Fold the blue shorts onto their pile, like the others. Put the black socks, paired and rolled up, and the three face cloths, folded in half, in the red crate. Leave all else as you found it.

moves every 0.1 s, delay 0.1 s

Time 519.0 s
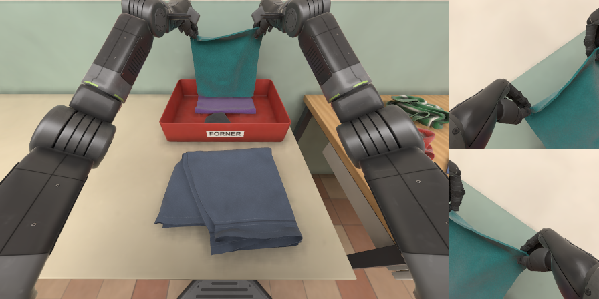C549 R529531413481572567486431571000t517542625i522555626m504550626r487547622l472549609e569548298 L474531414521572566484569430000t515460625i522449626m505448626r487453622l472451610e433548300 E500534

R500500511503500501500 L500501511503499500500
R500500509 L500500509
R501500506502501500500 L500500506502500499500
L500499502
hold
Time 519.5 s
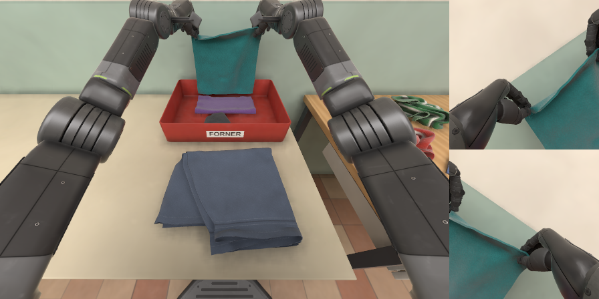C549 R530531418481570569486428568000t517542625i522555626m504550626r487547622l472549609e564545299 L475531419521570568485572432000t515460625i522449626m505448626r487453622l472451610e438545300 E500534

R500499498
hold
hold
hold
hold
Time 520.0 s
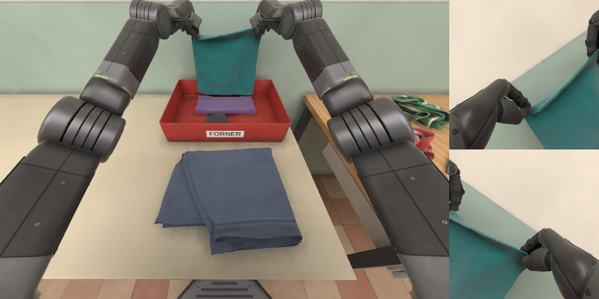C549 R530531418481570569486428568000t517542625i522555626m504550626r487547622l472549609e564545299 L475531419521570569485572432000t515460625i522449626m505448626r487453622l472451610e438545300 E500534

R500498497 L500499497
R500498496 L500499496
R500498496
hold
hold
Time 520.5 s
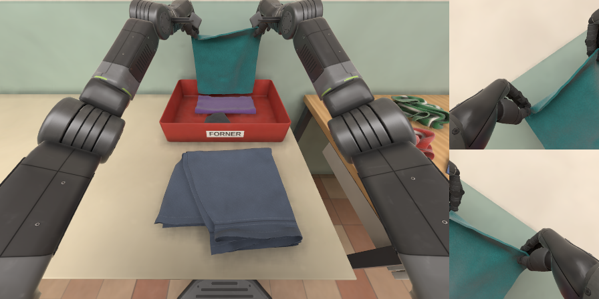C549 R530531418481570569486428568000t517542625i522555626m504550626r487547622l472549609e564546299 L474531419521570569485572432000t515460625i522449626m505448626r487453622l472451610e438545300 E500534

hold
hold
hold
hold
hold
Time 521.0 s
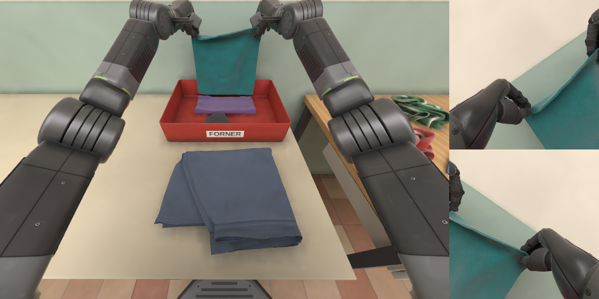C549 R530531418481570569487428568000t517542625i522555626m504550626r487547622l472549609e564545299 L475531418521570569485572432000t515460625i522449626m505448626r487453622l472451610e438545300 E500534

hold
hold
hold
hold
hold
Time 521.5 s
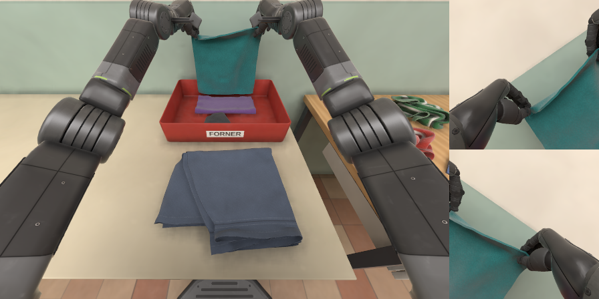C549 R530531418481570569486428568000t517542625i522555626m504550626r487547622l472549609e564545299 L475531418521570569485572432000t515460625i522449626m505448626r487453622l472451610e438545300 E500534

hold
hold
hold
hold
hold
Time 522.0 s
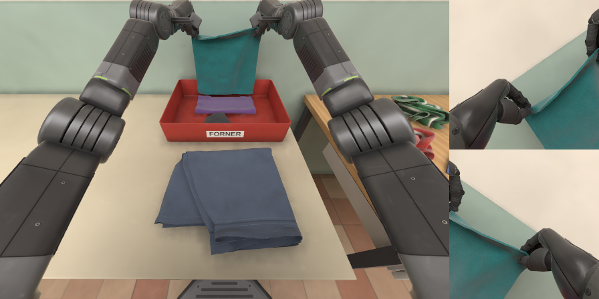C549 R530531418481570569486428568000t517542625i522555626m504550626r487547622l472549609e564546299 L475531418521570569485572432000t515460625i522449626m505448626r487453622l472451610e438545300 E500534

hold
hold
hold
hold
hold
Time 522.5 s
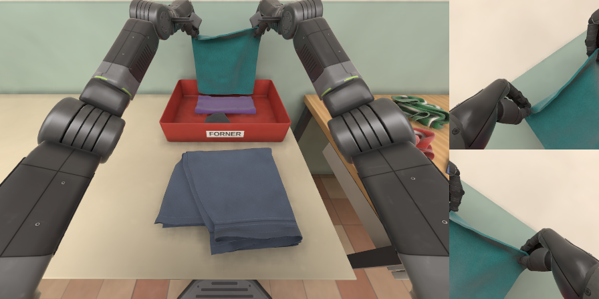C549 R530531418481570569486428568000t517542625i522555626m504550626r487547622l472549609e564546299 L475531418521570569485572432000t515460625i522449626m505448626r487453622l472451610e438545300 E500534

hold
hold
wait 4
R500499496 L500499496500500501500
R500499495499499500500 L500500494499500501500
R500500494 L500500493
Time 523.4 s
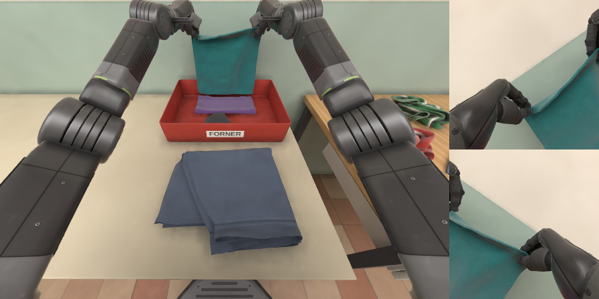C549 R530531417481570569486428568000t517542625i522555626m504550626r487547622l472549609e565546299 L475531418521570569485571432000t515460625i522449626m505448626r487453622l472451610e437546300 E500534

R500499493498500500500 L501500493498500500500
R500500493 L501500493
R500500494499500500500 L500499494
L499499495499501501500
hold
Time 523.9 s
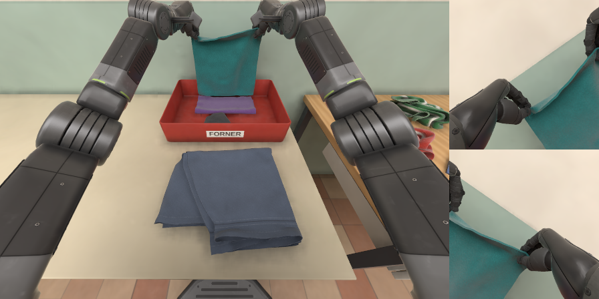C549 R530532415481571567486430570000t517542625i522555626m504550626r487547622l472549609e567547298 L475532416520572567484570430000t515460625i522449626m505448626r487453622l472451610e435547300 E500534

L500498498500500500500
hold
hold
hold
Le497493499
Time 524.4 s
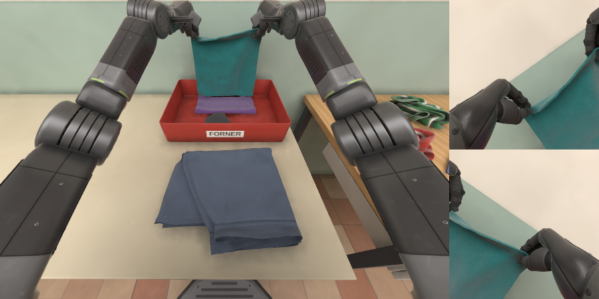C549 R530532415481572567486430570000t517542625i522555626m504550626r487547622l472549609e567547298 L475532416520572566484569430000t515460625i522449626m505448626r487453622l472451610e435547300 E500534

Le493488498
Le493487498
L500498497e495488498
Le496488498
Le497487498
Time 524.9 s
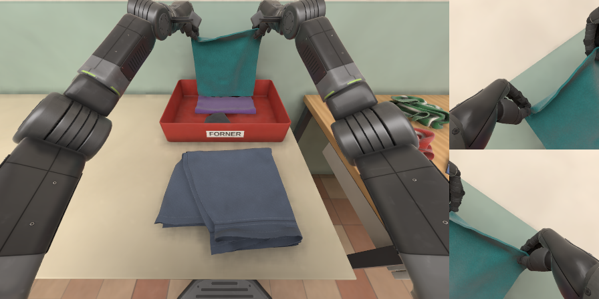C549 R530532415481572567486430570000t517542625i522555626m504550626r487547622l472549609e567547298 L475532416520572566484569430000t515460625i522449626m505448626r487453622l472451610e431541299 E500534

Le498487498
Le499487498
Le500487498
Le501487498
hold
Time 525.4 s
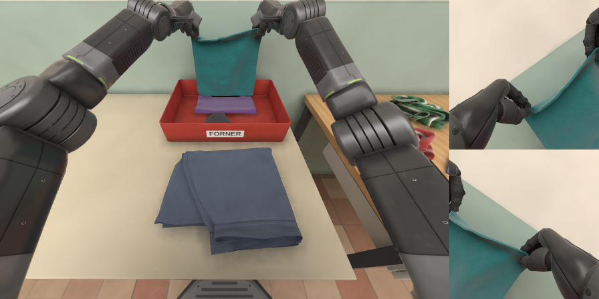C549 R530532415481572567486430570000t517542625i522555626m504550626r487547622l472549609e567547298 L475532416520572566484569430000t515460625i522449626m505448626r487453622l472451610e429533297 E500534

hold
hold
hold
Re502493500
Re505488499
